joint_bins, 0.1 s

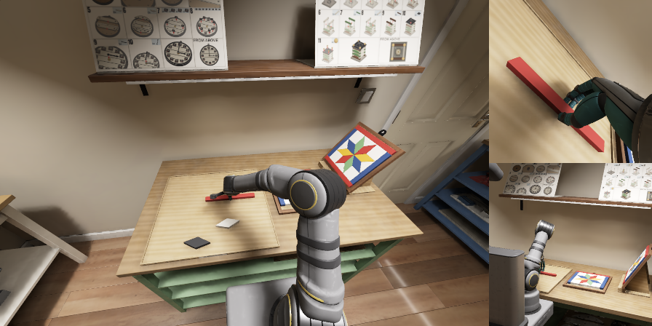R joints 15 32 43 109 -79 32 83, 527 153 27, 0 0 -100, 100 -1 0, 17, tips 13 24 104, 20 54 105, 5 55 105. Torso joints 512. Base. Camera 24 148 645, 76 -10 -64, -12 -99 0

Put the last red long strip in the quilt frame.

131 125 131 127 135 130 121 8 128 128 128 128 128 128 128 128 128 128 128 128 128
